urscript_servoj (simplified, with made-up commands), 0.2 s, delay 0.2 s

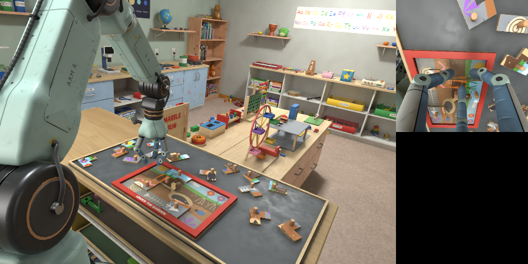R joints 67 30 104 12 43 42, 172 -455 74, 0 0 -100, -47 -88 0, 34, tips 0 -25 147, 22 12 147, -22 12 146. Torso joints 258. Base. Camera -388 97 511, 53 -76 -39, -80 -60 8
servoj([1.1747, 0.5180, 1.8215, 0.2059, 0.7524, 0.7380])
rq_move(193)
set_thumb([0.000, -0.025, 0.147])
set_index([0.022, 0.012, 0.147])
set_middle([-0.022, 0.012, 0.146])
set_torso([0.258])
set_base([0.000, 0.000, 0.0000])

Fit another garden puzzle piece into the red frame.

servoj([1.0066, 0.6391, 1.5437, 0.1677, 0.8792, 0.8195])
rq_move(192)
set_thumb([0.000, -0.026, 0.147])
set_index([0.023, 0.012, 0.146])
set_base([0.000, 0.000, -0.0003])
